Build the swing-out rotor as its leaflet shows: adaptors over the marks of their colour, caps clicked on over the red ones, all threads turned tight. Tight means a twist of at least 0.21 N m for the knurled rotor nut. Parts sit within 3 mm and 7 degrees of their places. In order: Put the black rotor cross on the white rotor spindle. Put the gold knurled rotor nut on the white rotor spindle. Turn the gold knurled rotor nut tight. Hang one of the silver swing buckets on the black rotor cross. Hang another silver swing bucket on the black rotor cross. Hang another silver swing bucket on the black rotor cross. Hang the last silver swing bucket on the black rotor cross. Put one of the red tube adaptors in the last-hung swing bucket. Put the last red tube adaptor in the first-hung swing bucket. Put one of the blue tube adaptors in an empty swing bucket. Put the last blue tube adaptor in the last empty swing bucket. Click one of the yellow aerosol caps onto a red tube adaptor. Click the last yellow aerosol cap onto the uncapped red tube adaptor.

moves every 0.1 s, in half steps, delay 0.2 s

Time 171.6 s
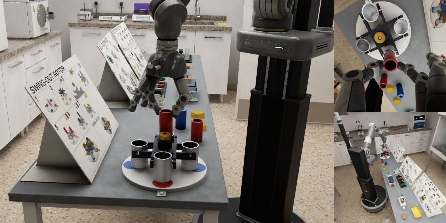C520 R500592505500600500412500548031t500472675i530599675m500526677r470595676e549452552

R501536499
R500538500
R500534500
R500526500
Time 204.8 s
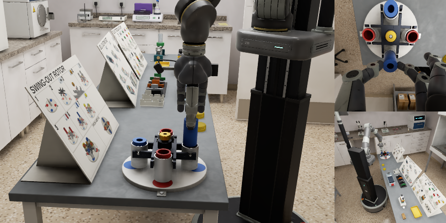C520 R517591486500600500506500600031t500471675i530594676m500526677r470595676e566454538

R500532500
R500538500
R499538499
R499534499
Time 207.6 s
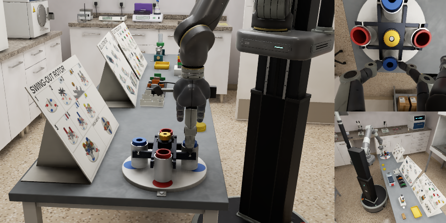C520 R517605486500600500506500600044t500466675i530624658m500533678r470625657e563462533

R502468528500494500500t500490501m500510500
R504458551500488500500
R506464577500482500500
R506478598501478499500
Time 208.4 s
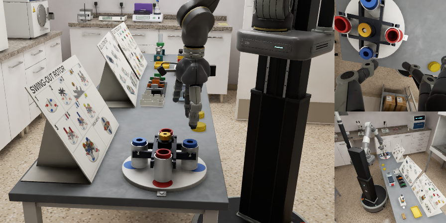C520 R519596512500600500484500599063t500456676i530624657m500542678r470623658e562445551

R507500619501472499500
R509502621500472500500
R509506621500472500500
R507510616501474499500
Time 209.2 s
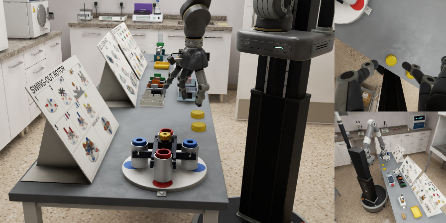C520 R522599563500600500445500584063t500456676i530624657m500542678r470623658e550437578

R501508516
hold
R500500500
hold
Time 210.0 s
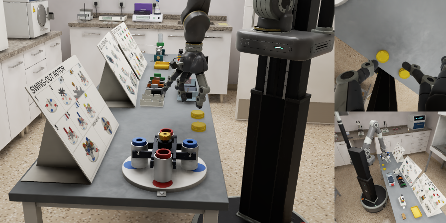C520 R523603570500600500441500581063t500456676i530624657m500542678r470623658e548439581

B457502453
B461501456
B474501471
B489500488
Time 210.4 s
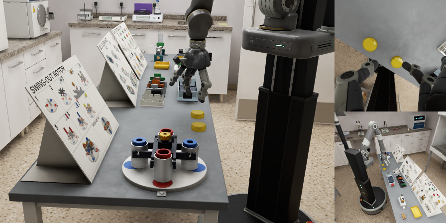C520 R529603593500600500453500588063t500456676i530624657m500542678r470623658e556439602

hold
hold
hold
hold
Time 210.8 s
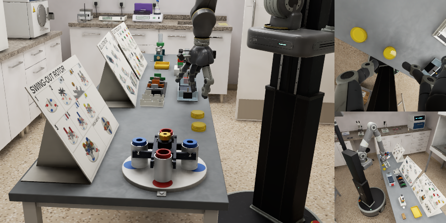C520 R531603599500600500456500590063t500456676i530624657m500542678r470623658e558439605

hold
hold
R500506500
R500516500
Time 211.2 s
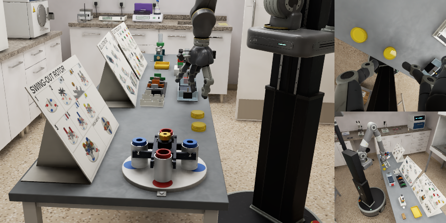C520 R532603599500600500456500590063t500456676i530624657m500542678r470623658e558439605

R500528500
R500534500
R500528500
R500518500
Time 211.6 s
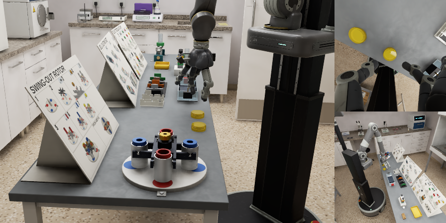C520 R531607599500600500456500590063t500456676i530624657m500542678r470623658e553443603

R501510499
hold
R500500500
hold
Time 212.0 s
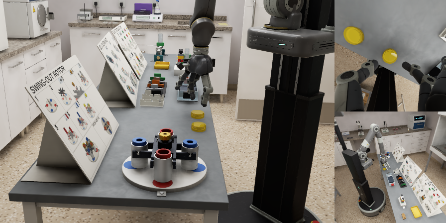C520 R532611599500600500456500590063t500456676i530624657m500542678r470623658e550445603

hold
R500504500
R500510500
R500518500
R500526500
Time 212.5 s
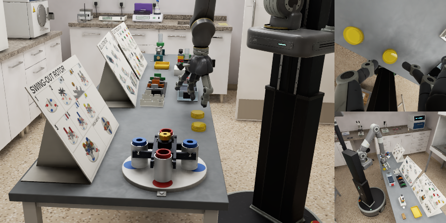C520 R532612599500600500456500590063t500456676i530624657m500542678r470623658e549446603

R500536500
R499542501
R499538501
R500530500t500505500m500496500
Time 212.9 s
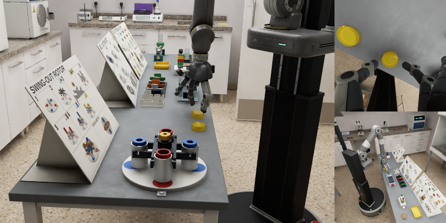C520 R531620599500600500456500590063t500456676i530624657m500542678r470623658e543452601

R501520501m500495500
R501512501t500506500m500495500
R500506500t500506500m500495500
Rt500506500m500495500
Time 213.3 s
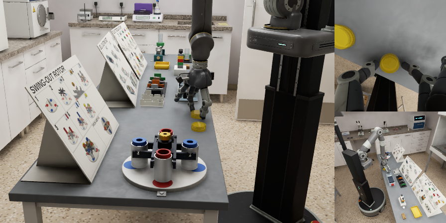C520 R531625599500600500456500590055t500460676i530624657m500538678r470623658e539457600

Rt500501499m500499500
Rt500512496i500497503m500481495r500499500
Rt500524492i500494505m500463487r500496503
Rt500533488i500493506m500451479r500493506
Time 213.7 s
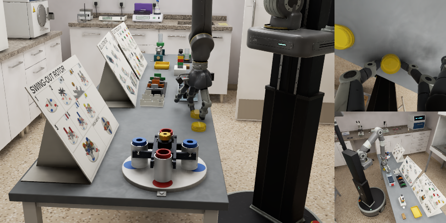C520 R531625599500600500456500590049t500464676i530623658m500536678r470621660e539457600

R500498500i500492506r500494505
R500490500t500533488i500492506m500452478r500495504
R500478497i500492506r500495504
R495460486500498500500i500492505
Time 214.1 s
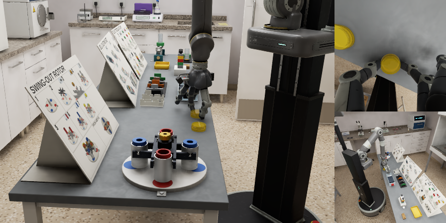C520 R531624599500600500456500590047t500465675i530615665m500535678r470613667e539456601

R490440469500496500500i500492505r500497502
R482422443500492500500i500492505
R473410418500488500500i500492505
R467406397501486499500i500492504r500501499
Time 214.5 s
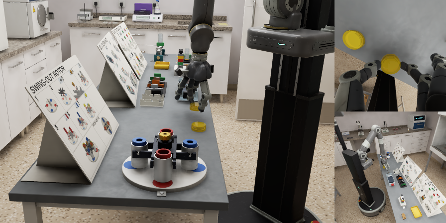C520 R529611592499600500453500588047t500465675i530605671m500535678r470607671e551446598

R463412384501484499500e568466470
R462428377501482499500i500496502
R460446378500484500500i500497501
R460470378499484499500
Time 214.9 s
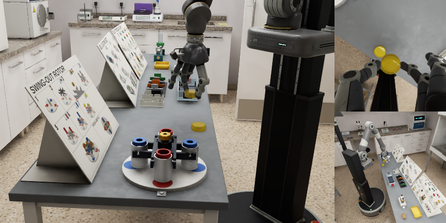C520 R521592568499600501443499582047t500465675i530597675m500535678r470603673e566438591

R460486378499482499500
R460496378500482500500
R460500378500484500500
R462500380499484501500
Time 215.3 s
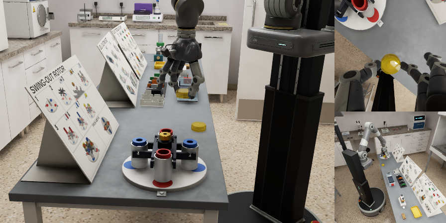C520 R513588541500600501433499574047t500465675i530595676m500535678r470603673e564444580

R463502384499484501500
R470508400499486501500
R473514418499488501500
R481516444497492500500
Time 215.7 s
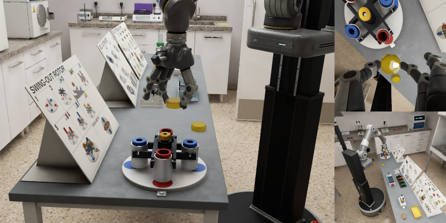C520 R505589516500600501425499566047t500465675i530595676m500535678r470603673e559456568

R488516467e483526488
R495510486e490510498
R499502496499500501500
hold
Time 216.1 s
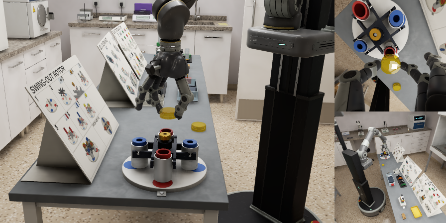C520 R502592507500600501422500563047t500465675i530595676m500535678r470603673e556463563

hold
R497502500499500501500
R497506497
R496516493
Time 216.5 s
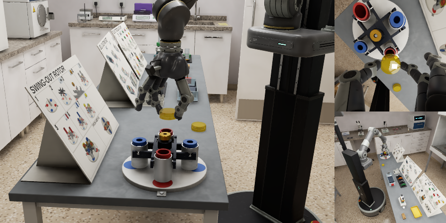C520 R502592507500600500422500563047t500465675i530595676m500535678r470603673e556463563

R495524488
R495528491
R496526493
R499524496
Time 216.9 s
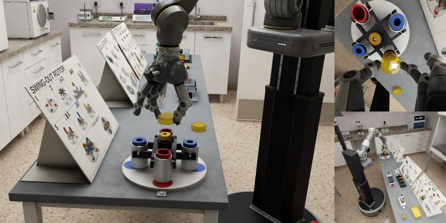C520 R501597505500600500422500563047t500465675i530595676m500535678r470603673e554467561

R499522499
R500520500
R500516500
R500512500
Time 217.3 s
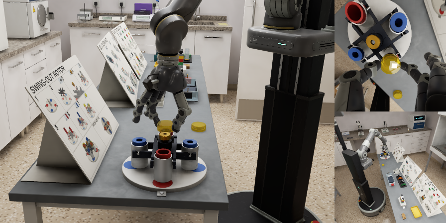C520 R500602504500600500422500563047t500465675i530595676m500535678r470603673e553470560

R500512500
R499514501
R499512501
R500506500
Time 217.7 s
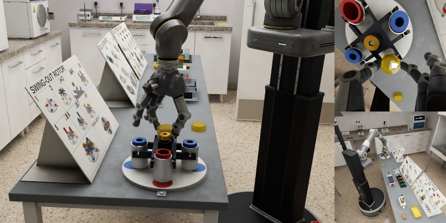C520 R500605504500600500422500563047t500465675i530595676m500535678r470603673e552472559

hold
hold
hold
hold
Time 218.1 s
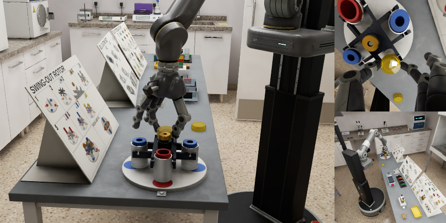C520 R500606504499600500422500563047t500465675i530595676m500535678r470603673e552472559

hold
R500504500
R500508500
R500512500
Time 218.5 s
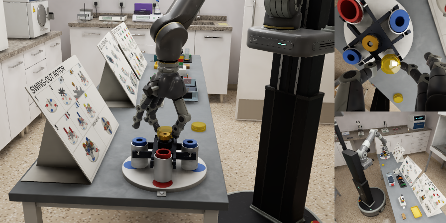C520 R500606504499600500422500563047t500465675i530595676m500535678r470603673e552472559

R500516500
R501520501
R500524503
R500526503
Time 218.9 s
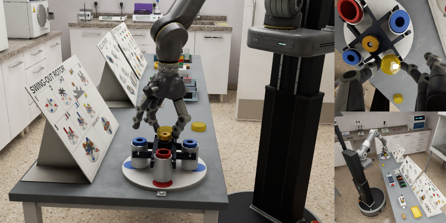C520 R500606504499600499422499563047t500465675i530595676m500535677r470603673e552473558

R500526503
hold
hold
R500520503m500453480
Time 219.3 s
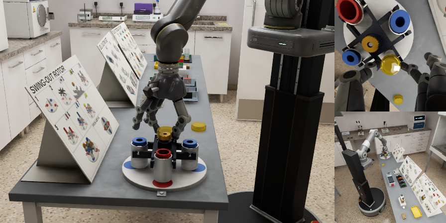C520 R500607504499600499422499563047t500465675i530595676m500535676r470603673e552473558

R500514503
R500508503
R500502503
R501500501
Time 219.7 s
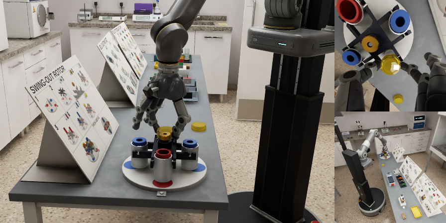C520 R500606504499600500422499563047t500465675i530595676m500535677r470603673e552473559

R501500501
hold
R500500500
hold
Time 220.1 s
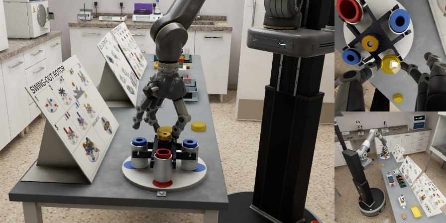C520 R500606504499600500422500563047t500465675i530595676m500535677r470603673e552472559

hold
R499496501
R499494501
R500492500
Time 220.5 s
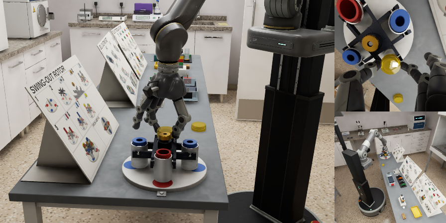C520 R500606504499600500422500563047t500465675i530595676m500535677r470603673e552472559

R500492500
R500494500
hold
hold
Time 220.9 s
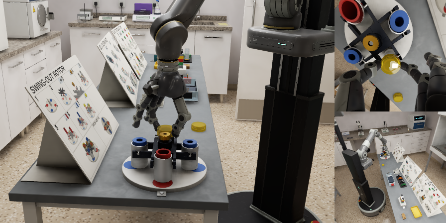C520 R500605504499600500422500563047t500465675i530595676m500535677r470603673e553471559

hold
R500500500
R500502500
R500504500
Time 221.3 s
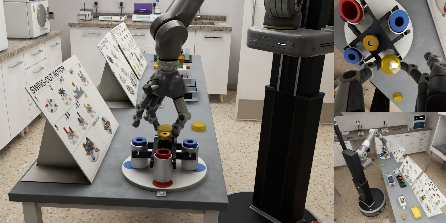C520 R500605504499600500422500563047t500465675i530595676m500535677r470603673e553472559

R500506500
hold
R501502501t500525492m500462486r500504498
Rt500509498m500486497r500501499
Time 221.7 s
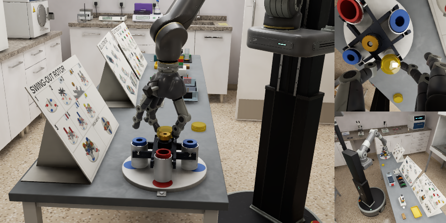C520 R500606504499600500422500563047t500465675i530595676m500535677r470603673e552472559

Rt500499500m500501500r500499500
Rt500498500m500501500r500499501
Rt500497500m500502500r500496502
Rt500497500m500502500
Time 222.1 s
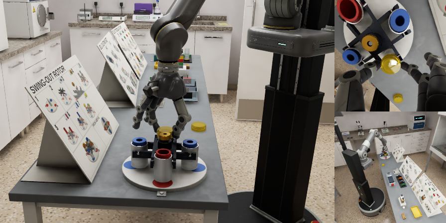C520 R500606504499600500422500563051t500463675i530595676m500538678r470603673e552472559

Rt500496500i500504498r500503498
Rt500497500r500506497
Ri500514493r500514491
Ri500520488r500513491
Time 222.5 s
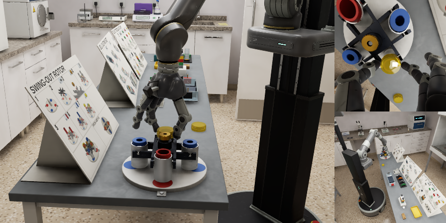C520 R500606504499600500422500563056t500460675i530597675m500539678r470604672e552472559

Rt500499500i500519488r500508494
Ri500514490r500512490
Ri500509493
Rt500499501r500509492
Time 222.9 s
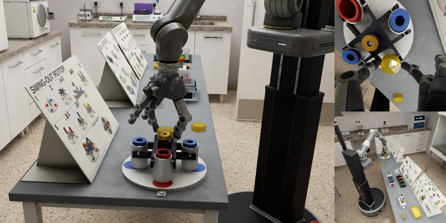C520 R500606505499600500422500563057t500459675i530619662m500539678r470615665e552472559

Ri500503497r500508492
Rr500506494
Rr500503497
R500494500
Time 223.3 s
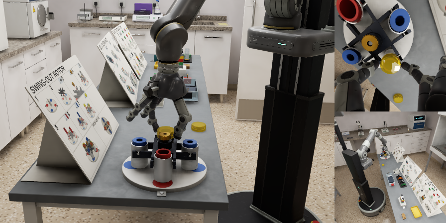C520 R500606504499600500422500563058t500458676i530624658m500539678r470619662e552472559

R500484500t500498500m500502501
R500468500m500503501r500507494
R500454503t500498500m500503500
R505458512r500508493
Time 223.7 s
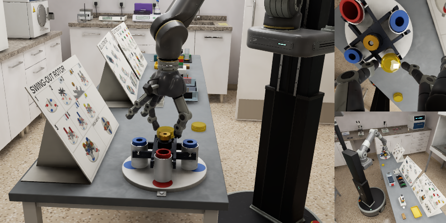C520 R500602504499600500422500563061t500457676i530624657m500541678r470618663e553470560

R512470524r500503497
R522484547t500499500
R534494572
R545498592e512448549
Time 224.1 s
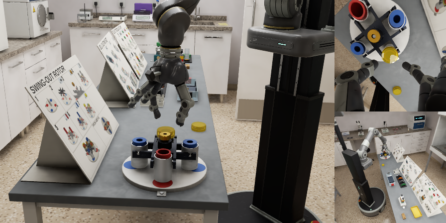C520 R503595510499600500422499563063t500456676i530624657m500543678r470624658e556462564

R550498604
R553506612
R555514612
R554530611
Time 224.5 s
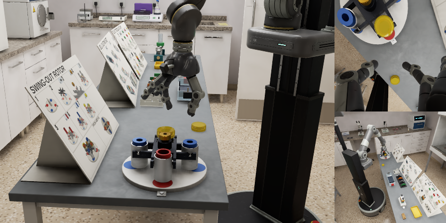C520 R514596532499600499422500563064t500456676i530624657m500543678r470624657e560450575

R553544609
R549552599
R540550583501500499500
R529538560
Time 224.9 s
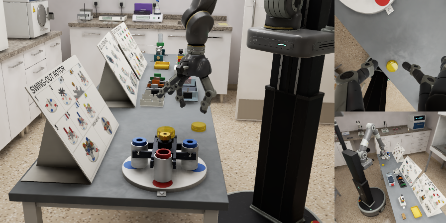C520 R525605556499600499422500563064t500456676i530624657m500543678r470624657e559446582

R518524537
R511514520
hold
hold
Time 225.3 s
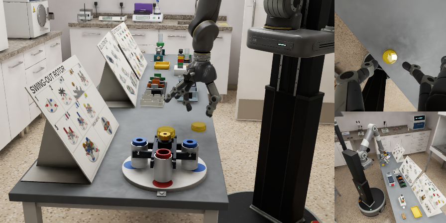C520 R530611566499600500422500562064t500456676i530624657m500543678r470624657e556448584

R499504499
R500510500
R500518500
R499526499
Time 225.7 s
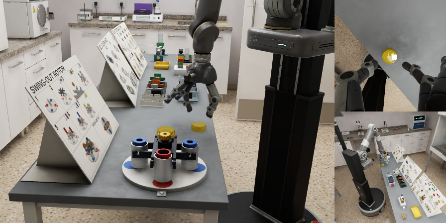C520 R530612566500600500422500563064t500456676i530624657m500543678r470624657e555449583

R499536499
R500542497
R500540497
R500532500t500504500m500496500
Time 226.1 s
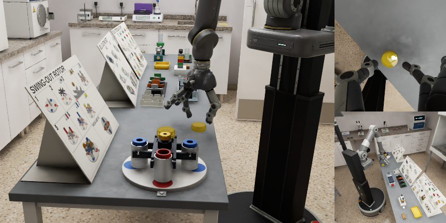C520 R530620565500600500422500562064t500456676i530624657m500543678r470624657e551455580

R500520500t500505500m500495500
R500512500t500505500m500495500
Rt500505500m500495500
Rt500505500m500495500
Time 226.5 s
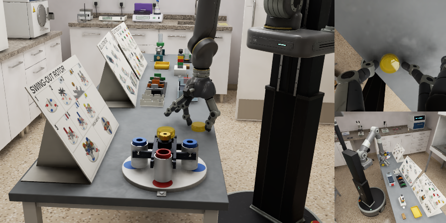C520 R530625565500600500422500563056t500459676i530624657m500539678r470624657e548459577

Rt500505500m500495500
Rt500506498i500500501m500492498
Rt500517495i500495504m500473492r500494505
Rt500529490i500493506m500457482r500493506
R500498500t500532488i500492506m500452478r500492506
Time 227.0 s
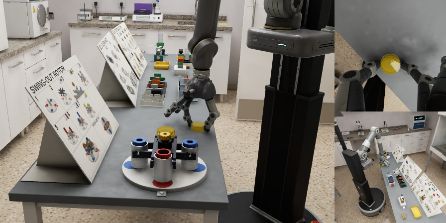C520 R530625565500600500422500563049t500464676i530623658m500535678r470623658e548459577

R500492500t500533488i500492506m500452478r500492506
R499482499i500492506r500492506
R496464490500496500500i500492505r500492505
R492446477500490500500t500532489i500492505r500492505
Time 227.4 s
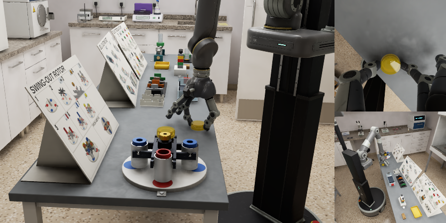C520 R530623565500600500422500563047t500465675i530613666m500535677r470613666e549458578

R485428454500482500500i500492505r500492505
R475418433500476500500i500492505r500492505e539456516
R469412411501468499500i500492504r500492504e534466512
R463412398501462499500i500492504r500494503
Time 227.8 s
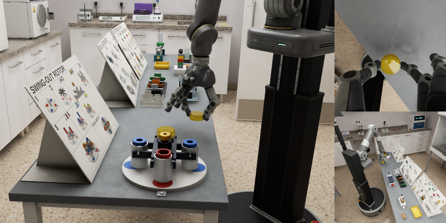C520 R526608555499600499415499552047t500465675i530603672m500535677r470603672e557448581

R461420388501460499500i500494503r500495502
R460432387500458500500
R461450388500458500500
R461468388500460500500
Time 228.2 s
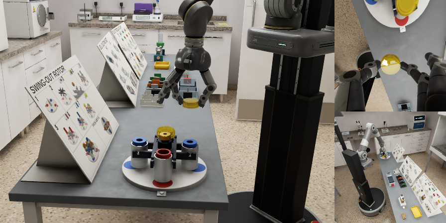C520 R518590532499600500403499524047t500465675i530595676m500535677r470596675e561446580

R461484388499460499500
R460496390499458499500
R460500390499458501500
R460502390499460501500
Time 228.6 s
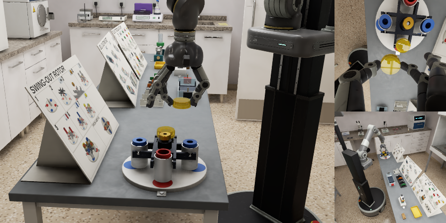C520 R509585507500600500400500492047t500465675i530595676m500535677r470596676e555457571

R464504394499462501500
R464508400499464501500
R466516411499468501500
R473526424499472501500
